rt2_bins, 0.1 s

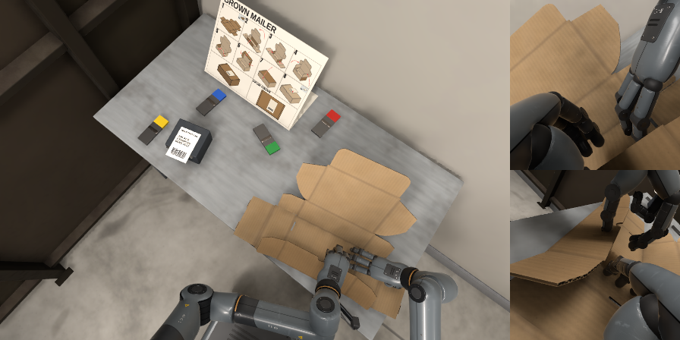R 540 -180 804, 2 -3 -100, -4 100 -3, 96, tips 17 -37 107, 32 130 106, 6 130 108, -21 131 104. L 502 -51 856, 21 1 -98, -97 -7 -21, 32, tips 15 -22 123, 26 -70 124, 6 -70 124, -13 -40 67. Base. Camera 360 163 1827, 28 14 -95, 49 -87 1

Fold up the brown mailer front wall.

0 128 128 128 128 128 128 0 128 128 128 128 128 128 128 128 128 128 128 128 129 128 126 128 128 128 209 129 128 129 128 128 128 128 128 128 128 128 128 128 128 128
